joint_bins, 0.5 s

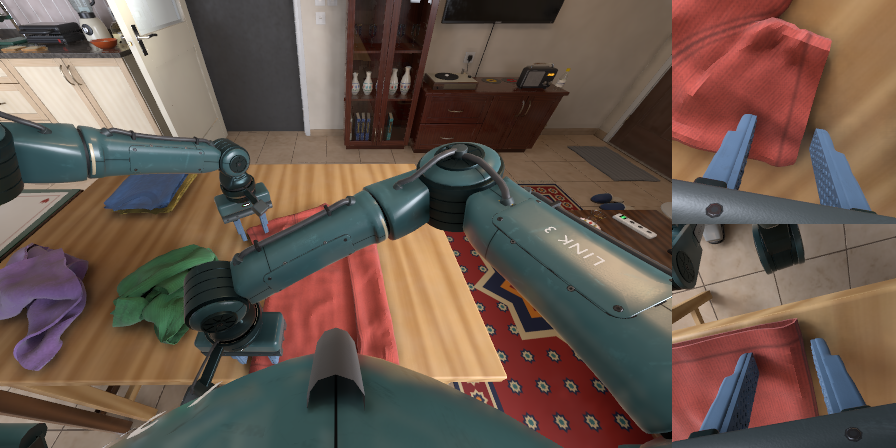R joints 87 -13 -105 100 84 -76 -66, 250 132 821, 1 0 -100, 0 100 0, 44. L joints 99 31 -123 78 104 -64 -108, 540 207 824, 0 0 -100, -50 86 0, 45. Torso joints 350. Base. Head 0 45. Camera 111 0 1280, 71 0 -71, 0 -100 0

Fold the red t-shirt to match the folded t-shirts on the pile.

126 128 125 127 126 130 128 101 125 127 128 126 126 130 128 103 128 128 128 128 128 128
